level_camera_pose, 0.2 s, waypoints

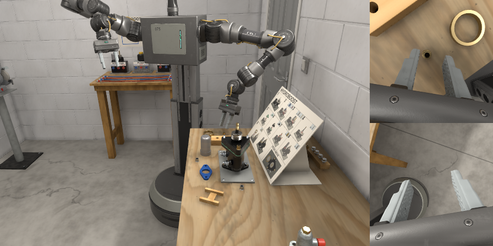R -368 246 1262, 20 90 -38, -88 0 -47, 56. L 189 577 1246, -30 92 -23, -61 0 79, 34. Base. Camera 630, -1 41 91, 100 3 0
R408561566520590462412500453056 L547644561470592477439500579034 B500500500

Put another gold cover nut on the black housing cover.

L547646561474592473428500569034
